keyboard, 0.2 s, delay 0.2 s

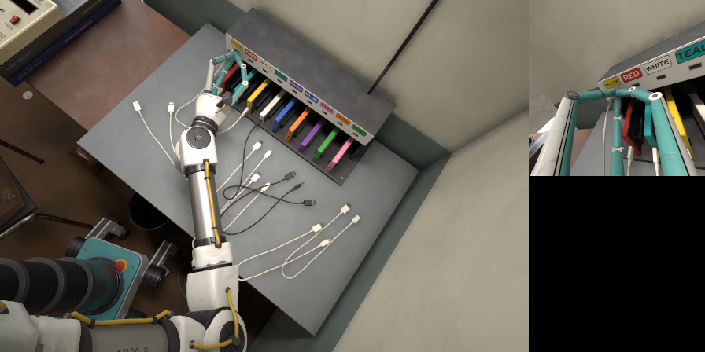R -19 692 537, 28 7 96, 48 85 -20, 1, tips 0 -7 198, 3 1 197, -8 6 199. Base. Camera 841, 8 95 31, 100 -8 0

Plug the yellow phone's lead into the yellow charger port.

> x1
